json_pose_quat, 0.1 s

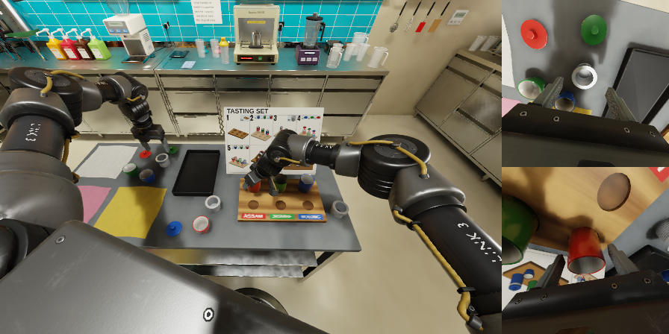R 541 168 61, 21 35 -91, -86 51 0, 80. L 530 626 107, 0 -1 -100, 28 -96 1, 80. Base. Head 20 49. Camera 124 27 652, 62 23 -75, 34 -94 0
{"right": {"position": [0.541, 0.168, 0.061], "rotation": [0.182, -0.484, 0.849, 0.105], "gripper": 0.080}, "left": {"position": [0.530, 0.626, 0.107], "rotation": [0.005, 0.990, 0.143, -0.001], "gripper": 0.080}, "base": [0.000, 0.000, 0.000], "head": [0.349, 0.851]}

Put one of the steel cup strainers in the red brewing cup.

{"right": {"position": [0.541, 0.168, 0.080], "rotation": [0.182, -0.484, 0.849, 0.106]}, "left": {"position": [0.530, 0.627, 0.104]}}
